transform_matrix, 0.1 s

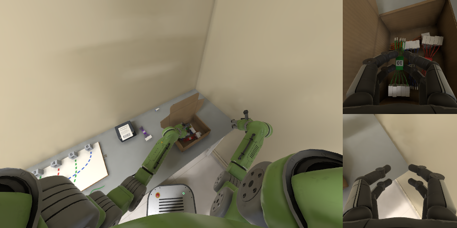R 508 -500 151, 63 -20 -75, -5 -97 22, 37, tips 18 -27 146, 18 27 147, -18 27 147, -18 -27 146. L 521 -135 70, 52 -47 -71, -83 -47 -29, 9, tips 18 14 145, 18 -11 144, -18 -17 146, -18 15 146. Base. Head -3 53. Camera 107 -6 826, 60 -3 -80, -6 -100 0
right matrix: 0.773 -0.050 0.632 0.508 0.103 -0.974 -0.204 -0.500 0.626 0.223 -0.747 0.151; gripper: 0.037; thumb: 0.018 -0.027 0.146; index: 0.018 0.027 0.147; middle: -0.018 0.027 0.147; ring: -0.018 -0.027 0.146
left matrix: 0.196 -0.833 0.518 0.521 -0.744 -0.470 -0.475 -0.135 0.639 -0.293 -0.711 0.070; gripper: 0.009; thumb: 0.018 0.014 0.145; index: 0.018 -0.011 0.144; middle: -0.018 -0.017 0.146; ring: -0.018 0.015 0.146
base: 0.000 0.000 0.000
head: -0.060 0.929

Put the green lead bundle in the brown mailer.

right matrix: 0.773 -0.050 0.632 0.508 0.104 -0.973 -0.205 -0.500 0.626 0.224 -0.747 0.151; index: 0.018 0.027 0.146; middle: -0.018 0.027 0.146
left matrix: 0.194 -0.831 0.521 0.520 -0.743 -0.471 -0.475 -0.135 0.640 -0.295 -0.709 0.057; gripper: 0.000; thumb: 0.018 -0.005 0.136; index: 0.018 0.015 0.129; middle: -0.018 0.015 0.129; ring: -0.018 -0.017 0.129
